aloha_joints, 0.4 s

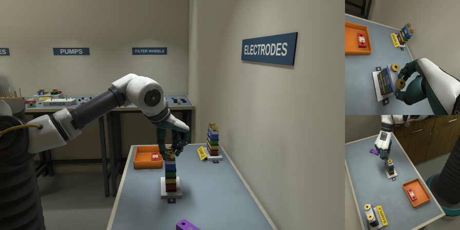R joints 21 39 94 50 -78 -16, 517 -416 137, 0 -1 -100, 94 33 0, 28, tips 15 25 125, 24 68 125, 6 68 125, -10 40 64, -22 40 57. Torso joints 441. Base. Camera 195 -998 432, 48 84 -26, 87 -49 0
[0.364, 0.687, 1.633, 0.872, -1.360, -0.278, 0.29, 0.015, 0.025, 0.125, 0.024, 0.068, 0.125, 0.006, 0.068, 0.125, -0.010, 0.040, 0.064, -0.022, 0.040, 0.057, 0.441, 0.000, 0.000, 0.000]

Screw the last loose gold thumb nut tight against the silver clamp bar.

[0.504, 0.698, 1.438, 1.125, -1.506, -0.764, 0.29, 0.014, 0.025, 0.124, 0.024, 0.068, 0.125, 0.006, 0.068, 0.125, -0.010, 0.040, 0.065, -0.022, 0.040, 0.059, 0.441, 0.000, 0.000, 0.000]
